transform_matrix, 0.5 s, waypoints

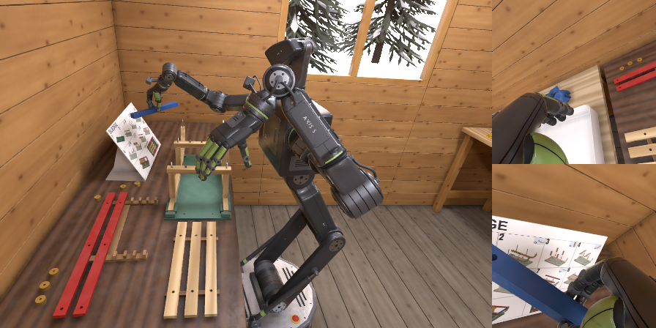R 524 -507 320, -1 0 -100, 63 -78 0, 21, tips 15 28 124, 24 64 126, 6 65 125, -10 43 56, -22 42 51. L 360 400 488, 1 0 -100, -99 -17 -1, 96, tips 15 12 123, 21 -106 124, 4 -106 125, -13 -107 122, -28 -104 102. Base. Camera 493 986 831, -26 -84 -48, -96 26 7
right matrix: 0.780 0.626 -0.007 0.524 0.626 -0.780 -0.003 -0.507 -0.008 -0.002 -1.000 0.320; gripper: 0.021; thumb: 0.015 0.028 0.124; index: 0.024 0.064 0.126; middle: 0.006 0.065 0.125; ring: -0.010 0.043 0.056; little: -0.022 0.042 0.051
left matrix: 0.171 -0.985 0.009 0.360 -0.985 -0.171 0.001 0.400 0.000 -0.009 -1.000 0.488; gripper: 0.096; thumb: 0.015 0.012 0.123; index: 0.021 -0.106 0.124; middle: 0.004 -0.106 0.125; ring: -0.013 -0.107 0.122; little: -0.028 -0.104 0.102
base: 0.000 0.000 0.000

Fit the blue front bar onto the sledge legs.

right matrix: 0.780 0.626 -0.008 0.524 0.626 -0.780 -0.005 -0.507 -0.009 -0.002 -1.000 0.321; gripper: 0.007; thumb: 0.017 0.041 0.121; index: 0.023 0.058 0.124; middle: 0.006 0.059 0.124
left matrix: 0.171 -0.985 0.011 0.360 -0.985 -0.171 0.000 0.400 0.002 -0.010 -1.000 0.488
base: -0.019 0.010 -0.155
